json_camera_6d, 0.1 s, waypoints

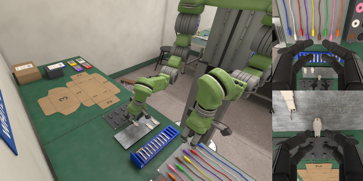R -17 151 801, -20 66 73, -75 38 -55, 23, tips 19 -20 147, 18 19 147, -18 19 147, -18 -19 147. L 213 188 554, -3 81 59, -74 38 -55, 18, tips 18 17 147, 18 -17 147, -18 -17 146, -18 17 146. Base. Camera 636, 2 -81 -59
{"right": {"position": [-0.017, 0.151, 0.801], "rotation": [0.635, 0.651, -0.416, -0.747, 0.379, -0.547], "gripper": 0.023, "thumb": [0.019, -0.020, 0.147], "index": [0.018, 0.019, 0.147], "middle": [-0.018, 0.019, 0.147], "ring": [-0.018, -0.019, 0.147]}, "left": {"position": [0.213, 0.188, 0.554], "rotation": [0.668, 0.452, -0.591, -0.744, 0.376, -0.552], "gripper": 0.018, "thumb": [0.018, 0.017, 0.147], "index": [0.018, -0.017, 0.147], "middle": [-0.018, -0.017, 0.146], "ring": [-0.018, 0.017, 0.146]}, "base": [0.000, 0.000, 0.000]}

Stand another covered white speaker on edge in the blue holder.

{"right": {"position": [-0.028, 0.146, 0.812], "rotation": [0.635, 0.652, -0.415, -0.747, 0.379, -0.546], "gripper": 0.025, "thumb": [0.019, -0.020, 0.147], "index": [0.018, 0.020, 0.147], "middle": [-0.018, 0.020, 0.147], "ring": [-0.018, -0.020, 0.147]}, "left": {"position": [0.213, 0.189, 0.554], "rotation": [0.668, 0.447, -0.595, -0.743, 0.367, -0.559], "gripper": 0.018, "thumb": [0.018, 0.017, 0.147], "index": [0.018, -0.017, 0.146], "middle": [-0.018, -0.017, 0.146], "ring": [-0.018, 0.017, 0.146]}, "base": [0.000, 0.000, 0.000]}
